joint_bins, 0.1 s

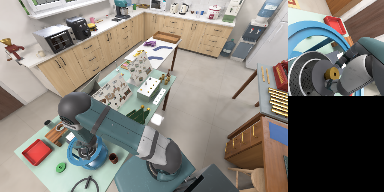R joints -39 53 117 -28 -18, 451 325 221, 15 -11 -98, 60 80 0, 11, tips 13 28 124, 15 64 125, 7 44 65. Torso joints 894. Base. Camera 5 130 1063, 55 -36 -76, -55 -84 0

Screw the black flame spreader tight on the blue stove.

129 128 128 129 140 0 128 128 128 128 128 128 128 128 128 128 128 128 128
